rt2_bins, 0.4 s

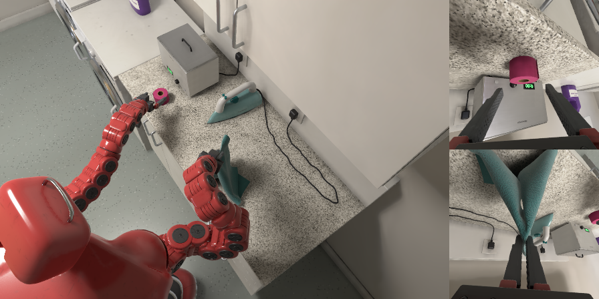R 554 -301 235, 69 -13 -71, 30 95 12, 6. L 865 59 85, 82 -9 -57, 11 99 0, 80. Camera 14 -415 1290, 47 8 -88, 18 -98 0

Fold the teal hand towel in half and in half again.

0 128 128 128 128 128 128 231 128 128 128 128 128 128 2
